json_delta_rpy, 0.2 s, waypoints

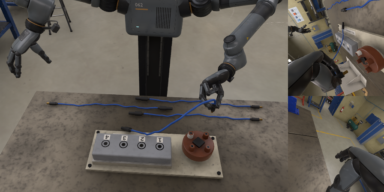R 553 -409 327, 0 -1 -100, 71 -71 0, 96, tips 17 -13 122, 29 106 123, 6 107 125, -18 107 121. L 581 260 229, 95 8 -31, -6 100 6, 9, tips 16 -33 123, 24 -58 125, 6 -59 124, -14 -43 56. Base. Camera 1185 77 856, -70 -8 -71, -11 99 0

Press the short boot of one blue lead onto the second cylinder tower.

{"right": {"position": {"x": -0.1, "y": 0.1, "z": -0.1}}, "left": {"position": {"x": 20.3, "y": -25.0, "z": -13.0}, "rotation": {"roll": -2.3, "pitch": -4.6, "yaw": 8.1}, "grip": 0.00, "thumb": {"thumb_x": 7.2, "thumb_y": -36.8, "thumb_z": -18.9}, "index": {"index_x": -1.9, "index_y": 20.3, "index_z": -9.6}, "middle": {"middle_x": 0.0, "middle_y": 17.1, "middle_z": -9.6}, "ring": {"ring_x": 0.2, "ring_y": -0.1, "ring_z": 0.0}}}
